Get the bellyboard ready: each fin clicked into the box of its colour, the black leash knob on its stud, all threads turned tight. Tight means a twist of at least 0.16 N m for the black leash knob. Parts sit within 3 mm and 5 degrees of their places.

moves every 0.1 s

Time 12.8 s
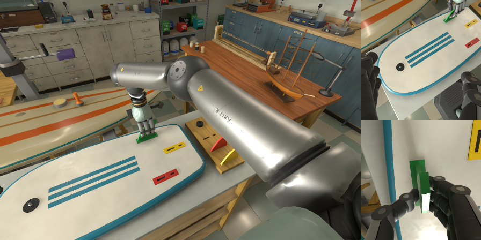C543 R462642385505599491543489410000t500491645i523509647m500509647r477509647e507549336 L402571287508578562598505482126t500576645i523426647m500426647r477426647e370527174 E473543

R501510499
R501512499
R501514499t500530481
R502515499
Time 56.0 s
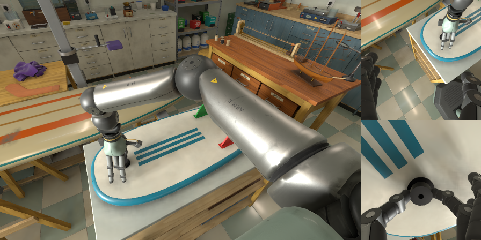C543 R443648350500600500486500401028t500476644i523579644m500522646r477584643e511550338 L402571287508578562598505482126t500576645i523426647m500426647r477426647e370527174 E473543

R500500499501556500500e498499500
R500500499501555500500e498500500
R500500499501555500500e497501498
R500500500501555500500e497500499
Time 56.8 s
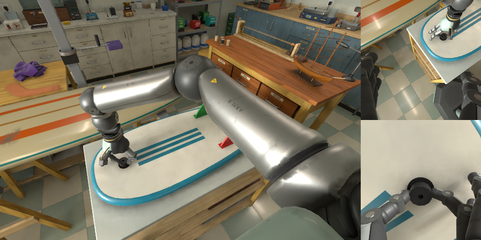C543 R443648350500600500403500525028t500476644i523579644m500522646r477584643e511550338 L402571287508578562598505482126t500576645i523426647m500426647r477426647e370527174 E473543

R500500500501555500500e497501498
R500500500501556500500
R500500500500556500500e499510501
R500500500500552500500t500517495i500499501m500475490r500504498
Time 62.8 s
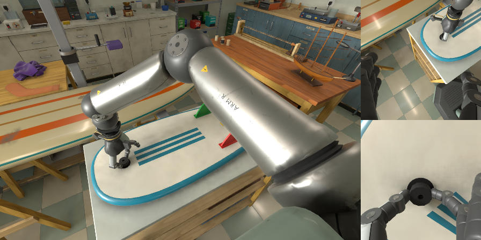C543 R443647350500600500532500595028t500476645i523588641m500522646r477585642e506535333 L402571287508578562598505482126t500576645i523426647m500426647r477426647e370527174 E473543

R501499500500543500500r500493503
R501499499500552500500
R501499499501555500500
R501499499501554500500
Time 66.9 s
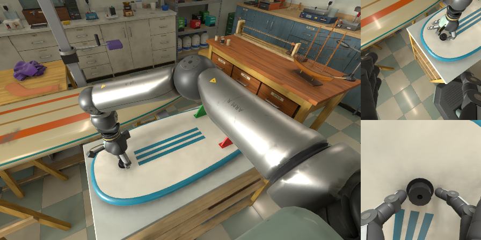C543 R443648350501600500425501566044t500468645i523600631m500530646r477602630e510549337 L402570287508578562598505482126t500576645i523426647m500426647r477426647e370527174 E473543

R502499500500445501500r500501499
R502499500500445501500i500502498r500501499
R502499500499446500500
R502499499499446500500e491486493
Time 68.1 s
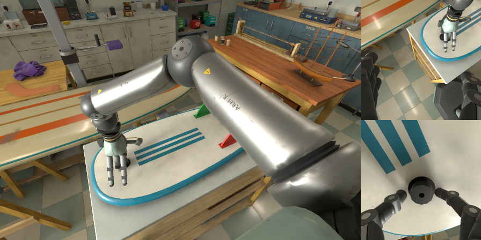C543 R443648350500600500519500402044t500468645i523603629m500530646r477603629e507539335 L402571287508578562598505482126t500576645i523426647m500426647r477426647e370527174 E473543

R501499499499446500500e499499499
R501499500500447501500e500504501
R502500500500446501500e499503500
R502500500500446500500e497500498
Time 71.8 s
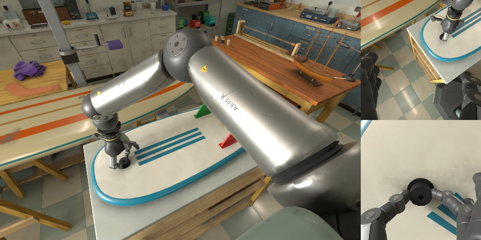C543 R443648350500600500530500595028t500476644i523584642m500522645r477578645e506535332 L402571287508578562598505482126t500576645i523426647m500426647r477426647e370527174 E473543

R502498499500534500500t500530486m500458476
R502498499500550500500t500530486m500457476
R502498499500554500500i500498501m500457475
R502498499500554500500
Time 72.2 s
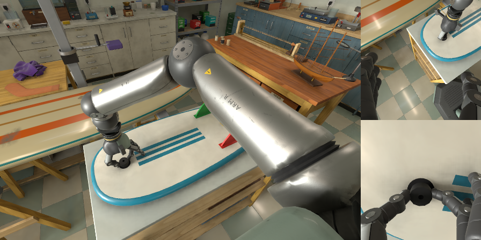C543 R443648350500600499582500558028t500476644i523579645m500522645r477578645e508540335 L402571287508578562598505482126t500576645i523426647m500426647r477426647e370527174 E473543

R502498499501554500500
R502498498501554500500
R501498498500554500500
R501498498500553500500
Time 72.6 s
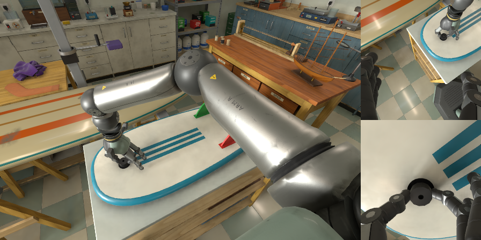C543 R444648350500600500598500479028t500476644i523578645m500522645r477578645e511547337 L402571287508578562598505482126t500576645i523426647m500426647r477426647e370527173 E473543

R501498498500554500500e501509502
R501498498501554500500e499504500
R500498498501555500500e498500500
R500498499500555500500e497498499
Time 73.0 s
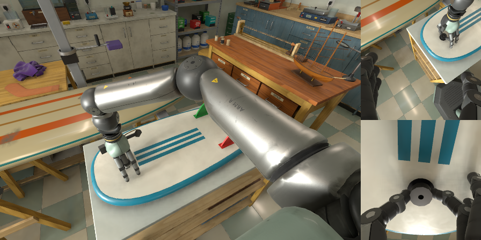C543 R444648350500600500551500414028t500476644i523578645m500522645r477578645e511550338 L402571287508578562598505482126t500576645i523426647m500426647r477426647e370527174 E473543

R500498499500554500500e498500500
R500498499501554500500e498500499
R500498499501553500500e497501498
R500498500501554500500e498500500
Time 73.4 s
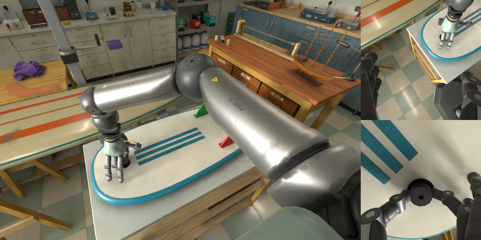C543 R444647350500600500472500404028t500476644i523578645m500522645r477578645e511549338 L402570287508578562598505482126t500576645i523426647m500426647r477426647e370527174 E473543

R500498500501555501500e498499498
R500498500501555501500e498500498
R500498500501555500500e497499499
R500498501500554500500e497499499
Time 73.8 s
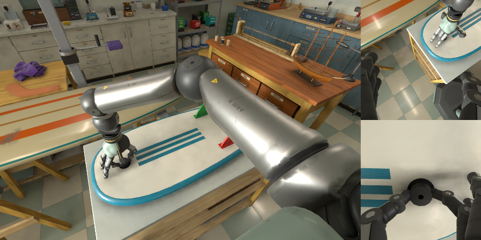C543 R444649349500600500410500456028t500476644i523578645m500522645r477578645e511550338 L402571287508578562598505482126t500576645i523426647m500426647r477426647e370527174 E473543

R500498501501554500500e498501500
R501498501501555500500e498500499
R501498501501555500500e498502499
R501498501501555500500e497500498
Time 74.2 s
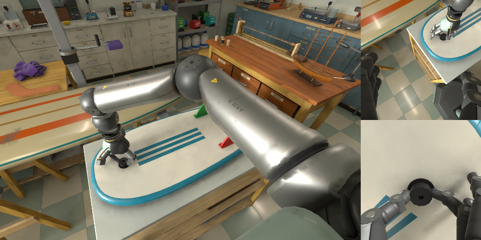C543 R443648350500600500406500535028t500476644i523578645m500522645r477578645e511550338 L402571287508578562598505482126t500576645i523426647m500426647r477426647e370527174 E473543

R501498501500555500500
R501498500500554500500e499509501
R502498500501555500500
R502498500501541500500t500516495m500476491
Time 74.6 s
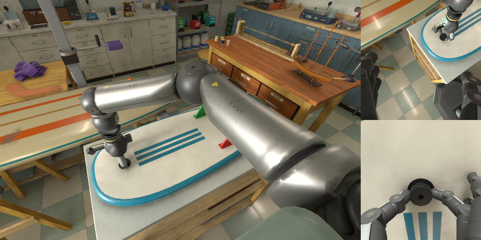C543 R443649350500600500463500593028t500476644i523578645m500522645r477578645e512554338 L402572287508578562598505482126t500576645i523426647m500426647r477426647e370527174 E473543

R502498500500520500500t500499500m500499500
Rm500501500
hold
R502499499500500500500t500500499
Rm500500499
Rt500496500i500502499m500504500r500502499
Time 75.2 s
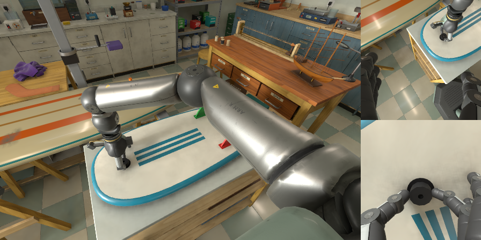C543 R443649350500600500480500598033t500473644i523578645m500524646r477578645e512555338 L402572287508578562598505482126t500576645i523426647m500426647r477426647e370527174 E473543

Rt500495500i500513493m500506500r500513493
Rt500495501i500516490m500505501r500518489
Rt500497501i500516489r500518488
R501499499500489500500i500513491r500512491
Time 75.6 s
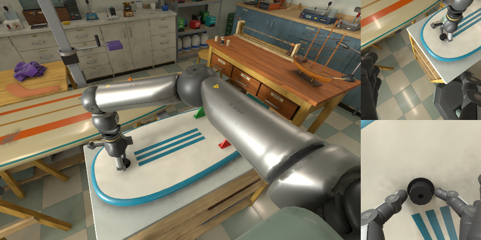C543 R443649350500600500480500598043t500469645i523593637m500530646r477594636e512555339 L402572287508578562598505482126t500576645i523426647m500426647r477426647e370527174 E473543

R501499499500470500500i500508494r500508494
R501499500500457500500i500505496e495488498
R501499500499453500500i500503498r500502498
R502499500499453500500
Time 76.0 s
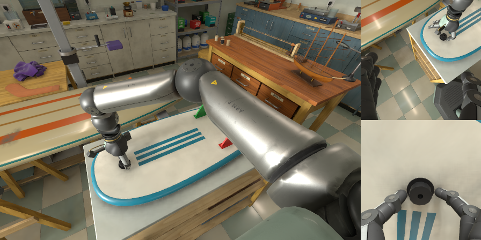C543 R443648350501600500431500572044t500468645i523602630m500530647r477602630e511551338 L402571287508578562598505482126t500576645i523426647m500426647r477426647e370527174 E473543

R502499499500452501500r500501499
R502499499500452500500r500504496e496487497
R501498500500452500500i500501499r500504496
R501499500499453500500i500502498
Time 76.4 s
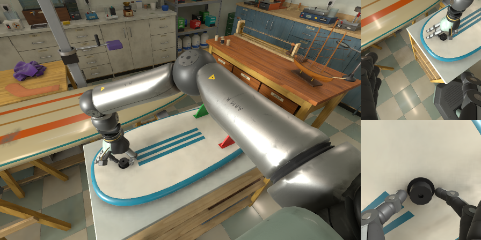C543 R443648350500600501400500507044t500468645i523601631m500530647r477600631e510545337 L402571287508578562598505482126t500576645i523426647m500426647r477426647e370527174 E473543

R502499500499454500500r500502498e494488495
R501499500500454501500
R501499499500453501500
R502499499500463500500
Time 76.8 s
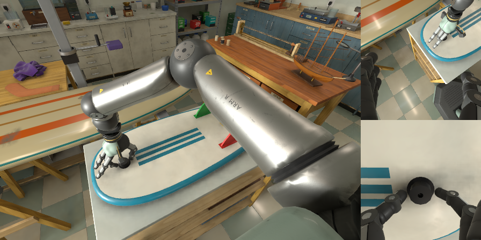C543 R443648350500600500420500440044t500468645i523601631m500530647r477599632e508540335 L402571287508578562598505482126t500576645i523426647m500426647r477426647e370527174 E473543

R502499500500482500500
hold
hold
Rt500504500i500502498m500497500
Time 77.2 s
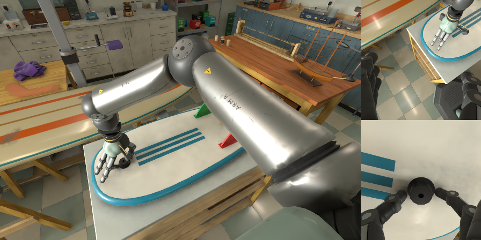C543 R443648350500600500430500428044t500468645i523601631m500530647r477599632e508538335 L402571287508578562598505482126t500576645i523426647m500426647r477426647e370527174 E473543

Rt500507500m500493500
Rt500510500m500490500
Rt500503499i500502498m500496499
Rt500512496i500500499m500482494r500501499
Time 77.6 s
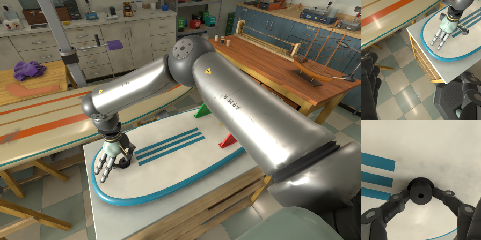C543 R443648350500600500430500429032t500474645i523600632m500524647r477599632e508539335 L402571287508578562598505482126t500576645i523426647m500426647r477426647e370527174 E473543

Rt500523490i500497502m500466483r500498501
Rt500531485i500495504m500456474r500496503
Rt500530486i500495504m500457475r500495504
Rt500530486i500497502m500457475r500496503
Ri500498502
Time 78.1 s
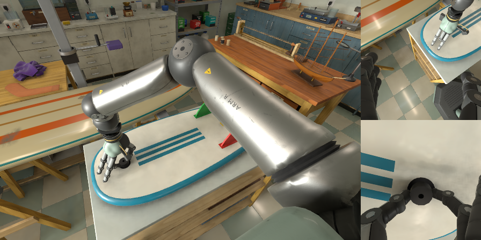C543 R443648350500600500430500429028t500477644i523591639m500522645r477591639e508539335 L402571287508578562598505482126t500576645i523426647m500426647r477426647e370527174 E473543

Ri500498501r500498501
hold
Ri500499501r500498501
R501498499500510500500r500496502e496501498
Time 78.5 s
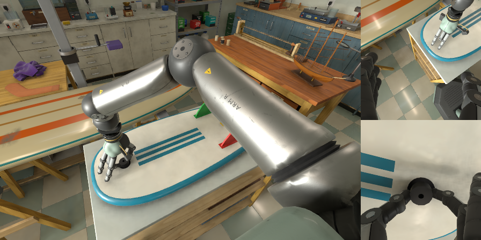C543 R443648350500600500429500430028t500477644i523586642m500522645r477588640e508539335 L402571287508578562598505482126t500576645i523426647m500426647r477426647e370527174 E473543

R501498499500528500500r500495503
R501498499501541500500
R501498499501545500500i500501499r500496502
R501498499500544500500
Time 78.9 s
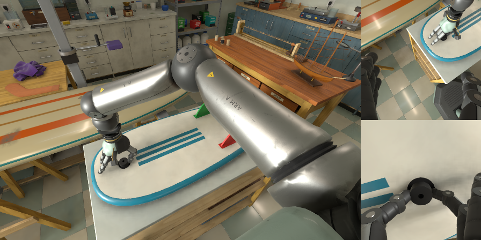C543 R443648350500600500402500483028t500477644i523587642m500522645r477583643e509543336 L402571287508578562598505482126t500576645i523426647m500426647r477426647e370527174 E473543

R501498499500545500500e501511502
R501498499501545500500r500497501
R501498499501545500500
R501498499500545500500
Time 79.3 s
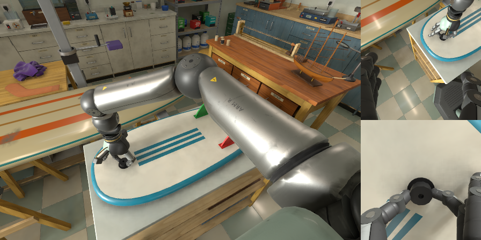C543 R444649350500600500413500549028t500477644i523584643m500522645r477580644e511548338 L402571287508578562598505482126t500576645i523426647m500426647r477426647e370527174 E473543

R501498499500544500500r500498501e500510501
R501498499500535500500
R500498499500517500500
R501498500
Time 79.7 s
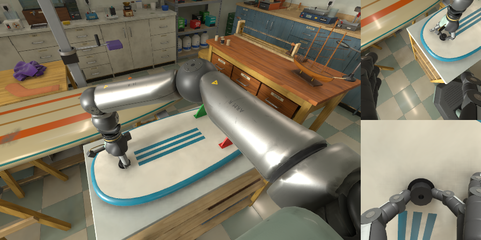C543 R443648350500600500438500578028t500477644i523584643m500522645r477578645e511551338 L402571287508578562598505482126t500576645i523426647m500426647r477426647e370527174 E473543

hold
hold
Rt500516495i500502499m500476491
Rt500501500i500501500m500499500
Rt500499500m500501500
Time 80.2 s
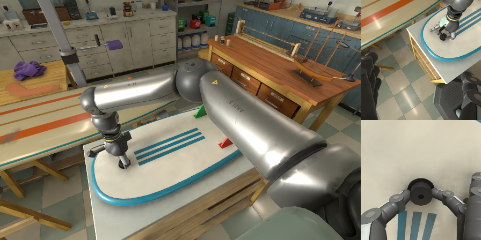C543 R443648350500600500438500578030t500476644i523585643m500523646r477578645e511551338 L402571287508578562598505482126t500576645i523426647m500426647r477426647e370527174 E473543

hold
Rt500500499i500499500
R501500499500501500500i500501500m500501500r500502499
Rt500496500i500502499m500504500r500505498
